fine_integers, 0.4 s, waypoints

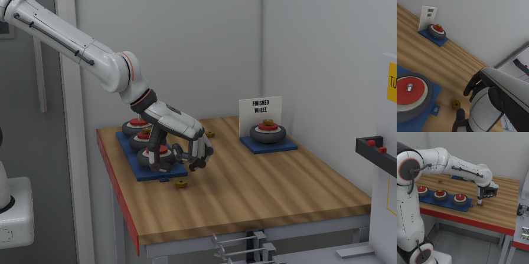R 540 -181 39, -1 0 -100, 99 -15 -1, 22, tips 24 36 155, 24 98 156, 9 61 105, -14 57 94, -31 55 85. Base. Camera 220 -1579 590, 24 92 -30, 97 -26 -2
53973,-18058,3889,-23776,-20467,59,2235,2351,3583,15477,2391,9752,15619,927,6145,10507,-1384,5681,9353,-3057,5525,8468,0,0,0

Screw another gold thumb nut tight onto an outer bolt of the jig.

54220,-17918,51,-23707,-20611,71,2271,2356,3591,15476,2400,9725,15647,926,6190,10485,-1390,5681,9350,-3018,5598,8418,14,8,1
